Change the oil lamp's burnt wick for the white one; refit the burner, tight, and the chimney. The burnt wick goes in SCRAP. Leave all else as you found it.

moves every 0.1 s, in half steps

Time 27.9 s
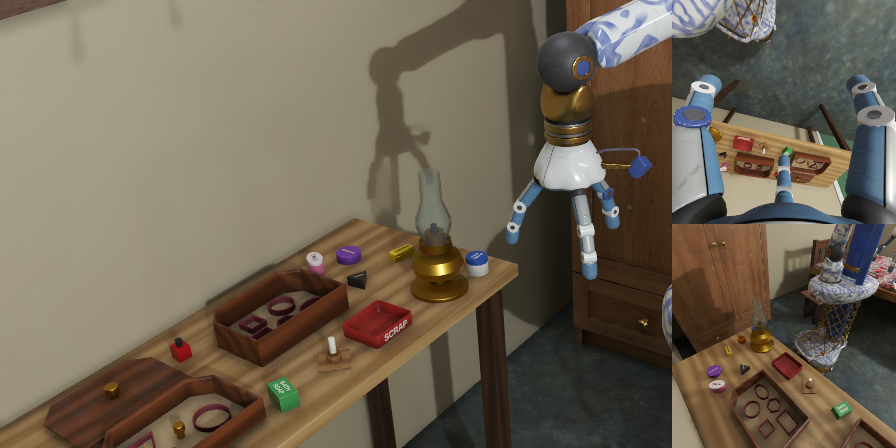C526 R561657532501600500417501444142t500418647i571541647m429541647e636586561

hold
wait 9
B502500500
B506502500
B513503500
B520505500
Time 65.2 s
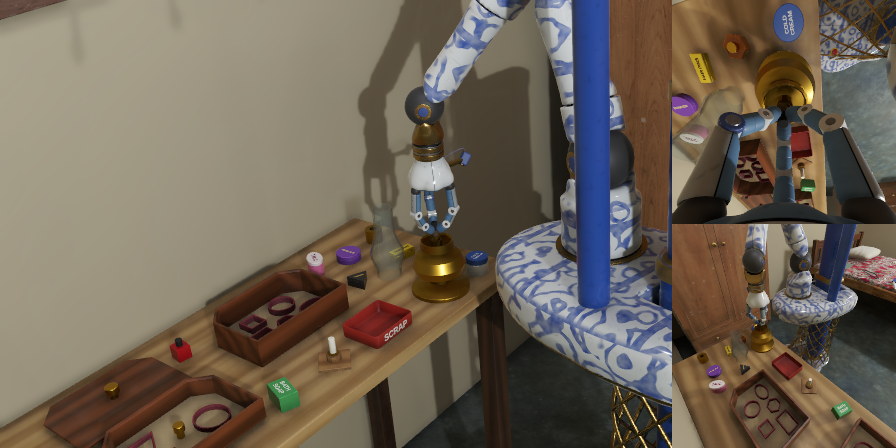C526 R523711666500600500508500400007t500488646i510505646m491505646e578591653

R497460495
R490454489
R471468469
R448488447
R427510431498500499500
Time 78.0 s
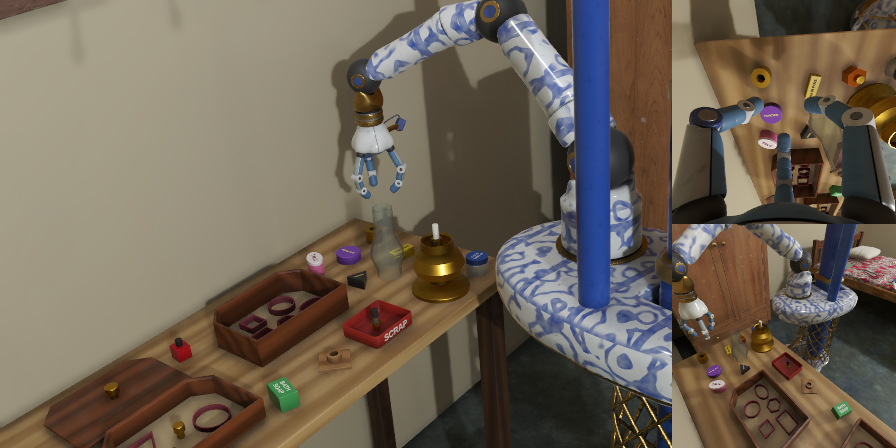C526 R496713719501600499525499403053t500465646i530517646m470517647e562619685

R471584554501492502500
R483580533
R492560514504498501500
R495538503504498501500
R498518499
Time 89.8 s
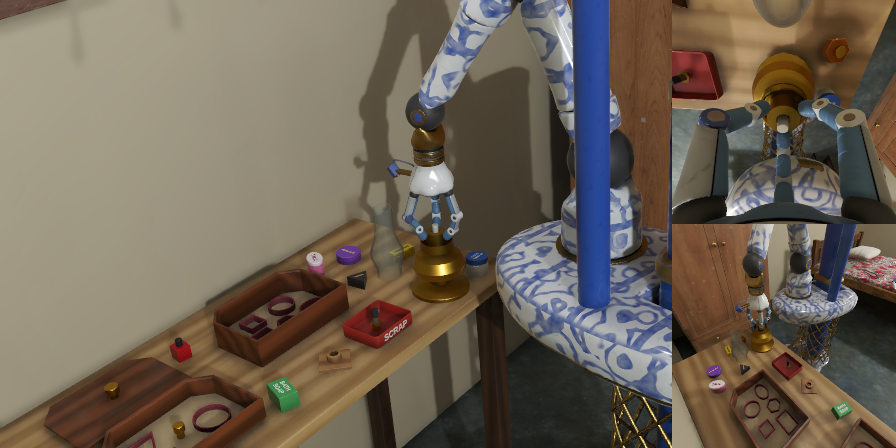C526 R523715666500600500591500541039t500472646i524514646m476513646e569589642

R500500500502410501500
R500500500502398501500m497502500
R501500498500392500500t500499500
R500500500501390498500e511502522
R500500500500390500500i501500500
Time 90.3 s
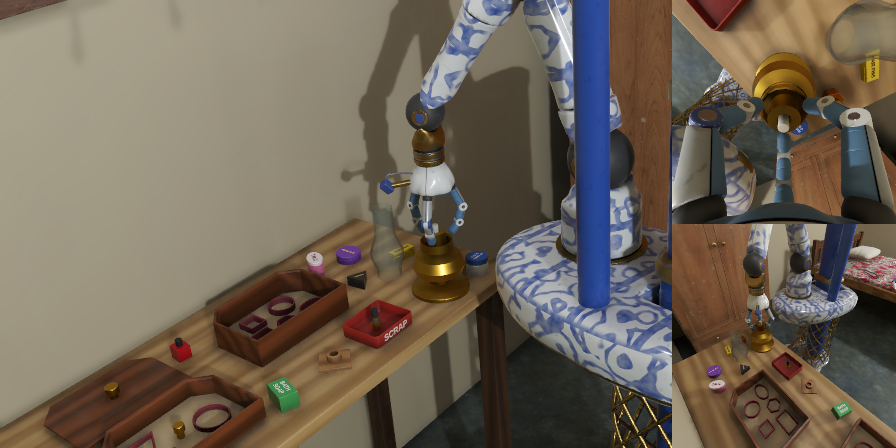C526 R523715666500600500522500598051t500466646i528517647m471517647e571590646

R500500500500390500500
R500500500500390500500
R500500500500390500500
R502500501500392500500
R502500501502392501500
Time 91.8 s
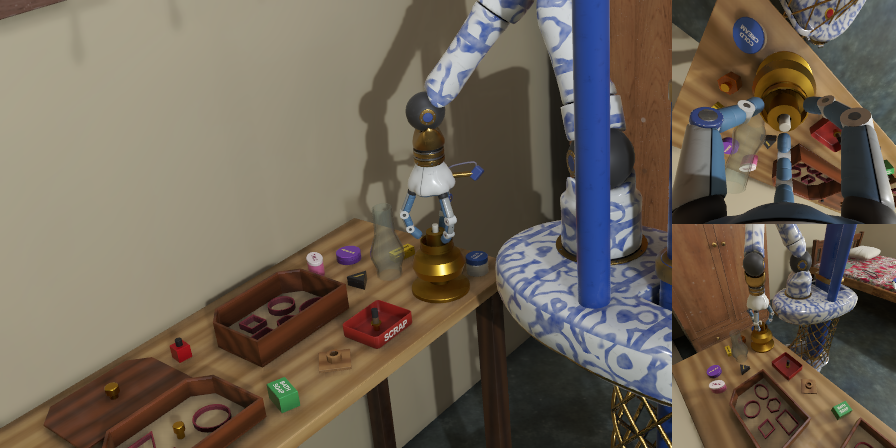C526 R523715666500600500451500413052t500466646i529517647m470517647e580594663

R500500500500476500500
R500500500
R501500498500500500500
hold
hold
hold
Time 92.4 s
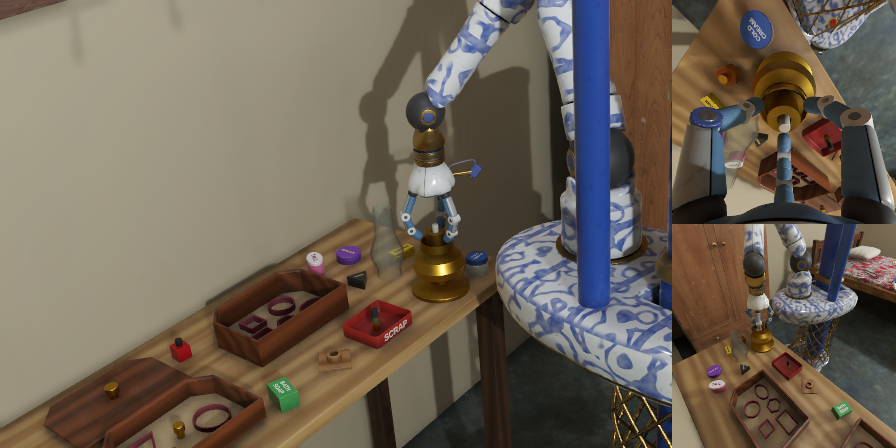C526 R523715666500600500461500408052t500466646i529517647m470517647e581595664

Rt500504500i495497500m504498500
hold
Rt500504500m504498500
Rt500504501i495497500m504497500
Rt500504501i495497500m504497500
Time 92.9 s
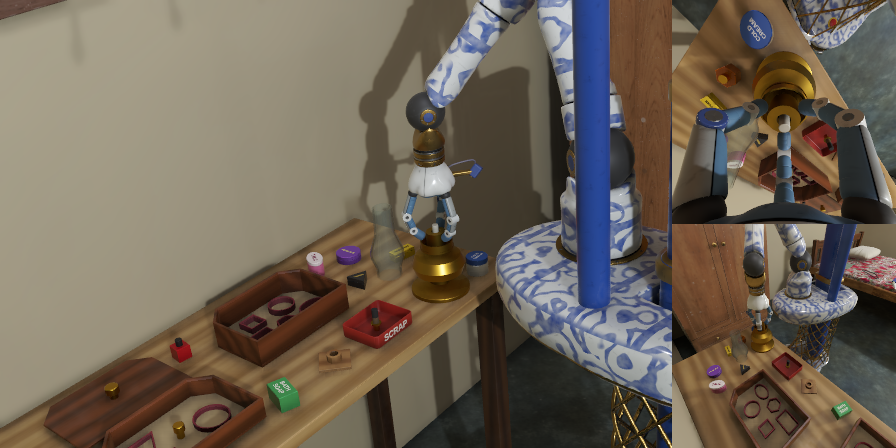C526 R523715666500600500461500408040t500471647i523513647m475514647e581595664

Rt500504500i495497500m504498500
Rt500506500i499500500m504498500
Rt500506500m502499500
Rt500505498i492496497m506497498
Rt500512494i481489491m516491492
Rt500516492i476486487m522487488
hold
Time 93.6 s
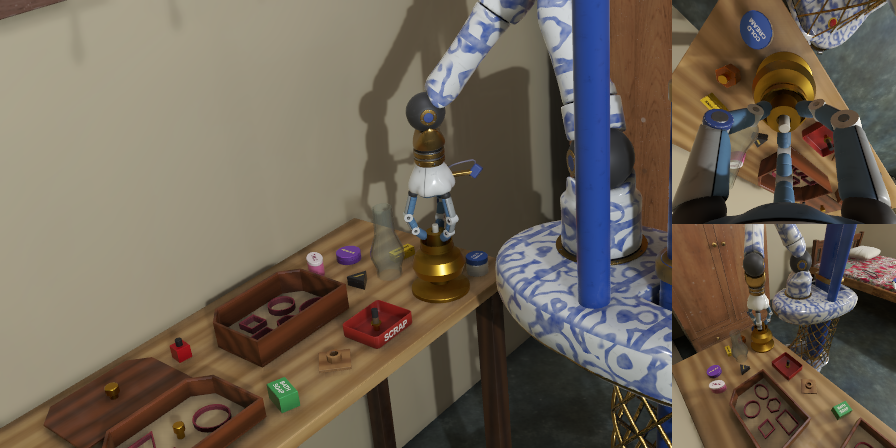C526 R523715666500600500461500408032t500476646i521512647m479512646e581595664

R500500500500504500500m520488489
R500500500500510500500i478488488
R500502500500518500500
R500504500500530500500
R500504500500546500500t500517492i477487487m521488488
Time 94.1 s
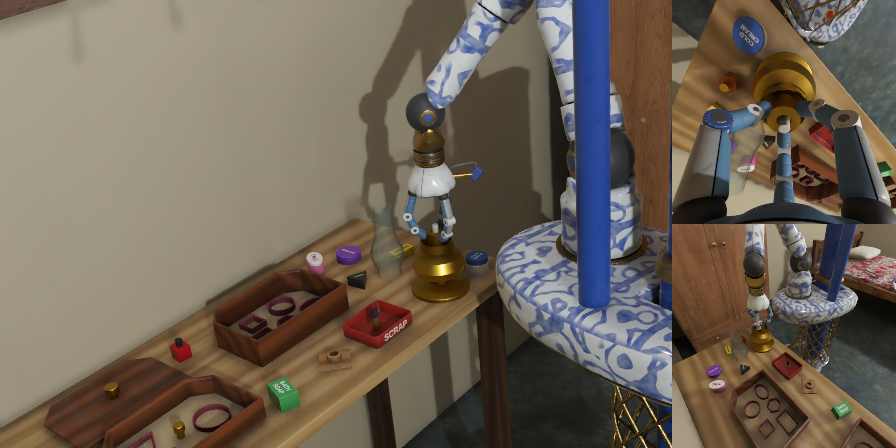C526 R523716666500600500445500416032t500476646i520511646m479512646e580594663

R500502500500562500500t500519491i474486485m524487486
R500502500500580500500t500521489i472484482m527485484
R500504500498598499500t500522489i470483481m528484483e487494480
R500502500498608501500
R500502500499610502500
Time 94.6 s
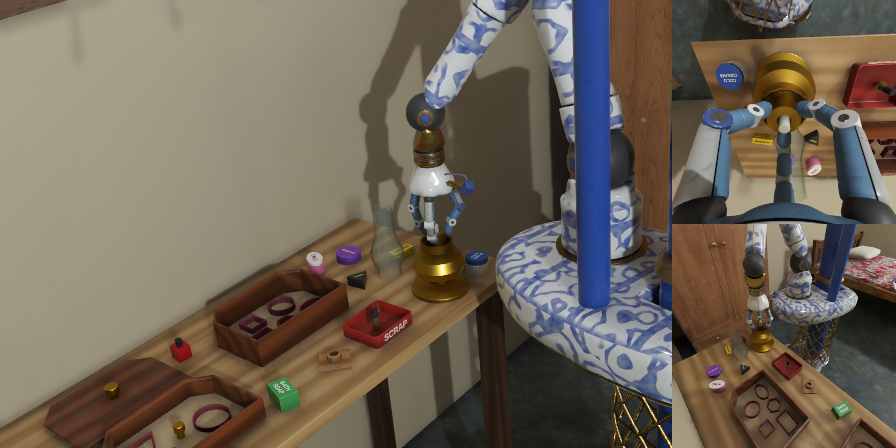C526 R523716666500600500401500484031t500476646i520511646m479512646e577592657

R500502500500610500500
R500502500498610499500
R500502500498610499500
R500502500500610500500
R500502500500610500500
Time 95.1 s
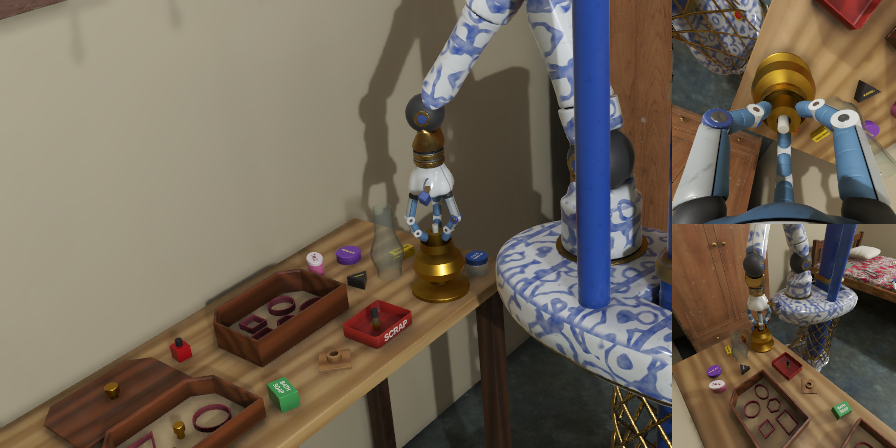C526 R523716666500600500434500575031t500476646i520511646m479512646e573591650

R502502501500610500500
R502502501500610500500
R500502500500610500500
R500502500499604502500i470484482m527484483
R502502501499592502500e495500495
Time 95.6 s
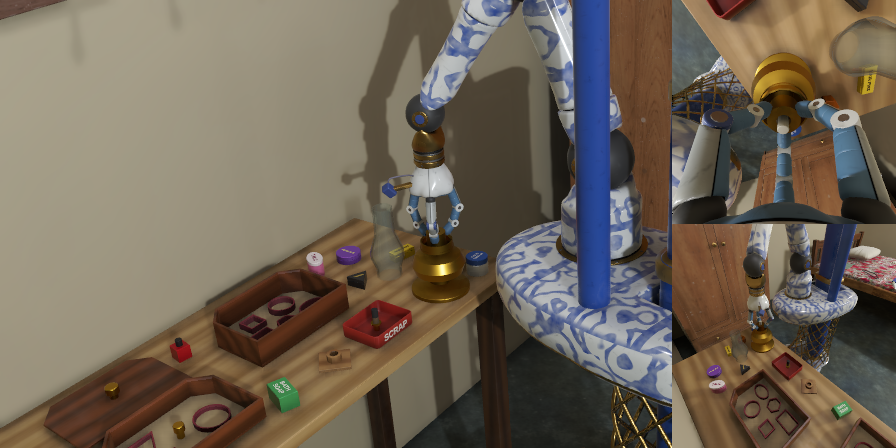C526 R523716666500600500525500597031t500476646i521511646m480513646e570590645

R500502500500574500500
R500502500498556499500
R500502500500544500500
R500502500500542500500i468487481m525481484
R500502500500542500500
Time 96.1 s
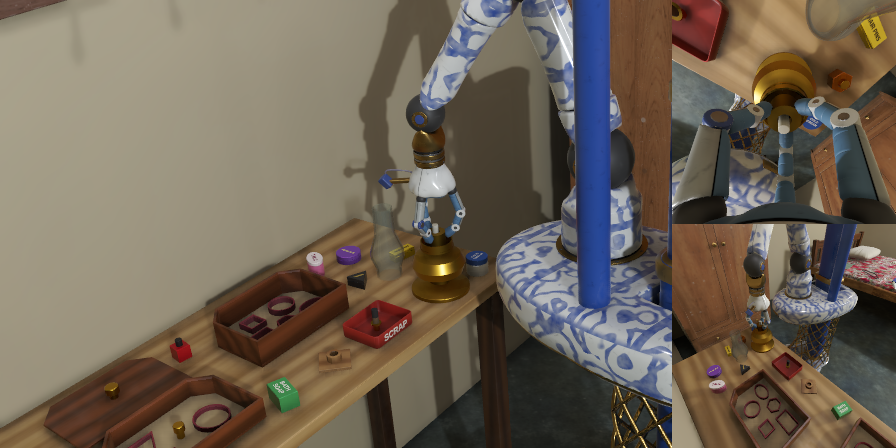C526 R523716665500600500566500575031t500476646i523509647m482515645e569590644

R499502502500542500500
R499502502500532500500i465490481m521479484
R499502502500518500500i464492481m520478485
R502502501m519477485
hold
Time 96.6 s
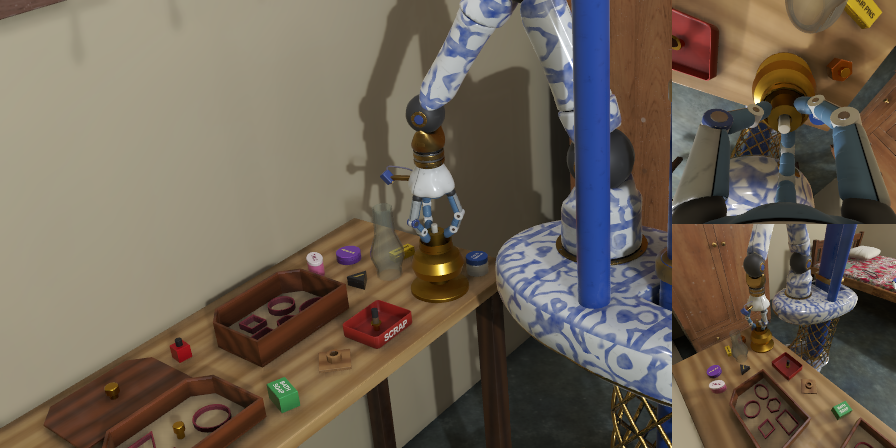C526 R523716666500600500579500562032t500476646i524508646m484516645e569590643

Rt501522489i463494480m519475484
Rt500512495i481494492m512489494
R502500499t500501500i500500501m501500500
Rt500499500i501500500m499500500
R502498501t500499500i501501500m498500500
Rt500498500i500502500m498500500
R500498500i501502500m498501500
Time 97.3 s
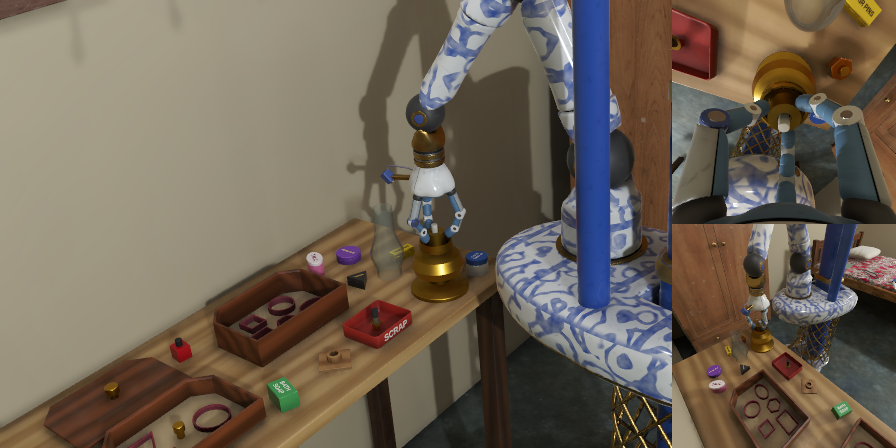C526 R523715666500600500579500561038t500472647i527508647m482517646e569589643

R500490500t500491499i506508499m491503500
R500478500t500490500i508510499m488502501
R500464500t500492500i505508499m489501501
R500450500i502504500
R489448510i499501500
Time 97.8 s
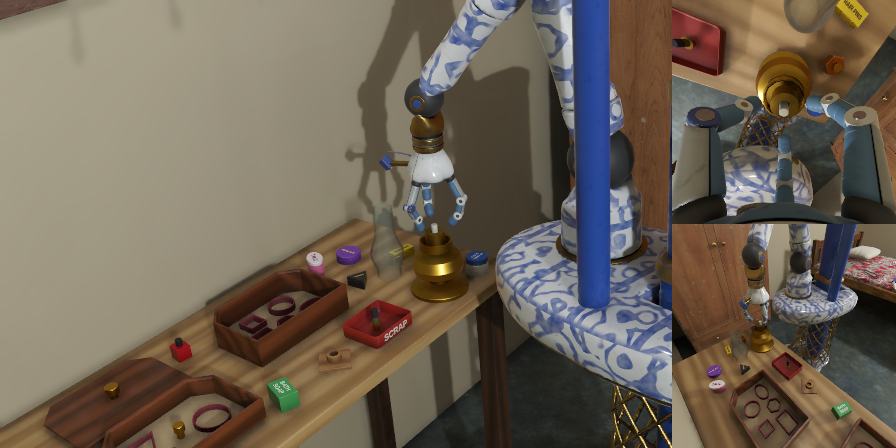C526 R523707666500600500579500561057t500463646i533518646m470519646e574587639

R469456525m498500500
R443468543
R422480560
R414490566
R419500563i500501500
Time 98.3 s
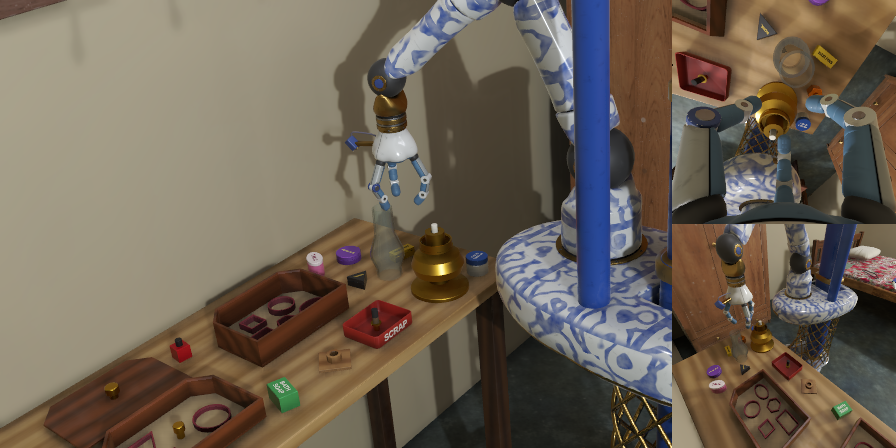C526 R505700679500600500579500561058t500463646i532518646m468519647e566591646

R437508549
R461512531
R479510515
hold
hold
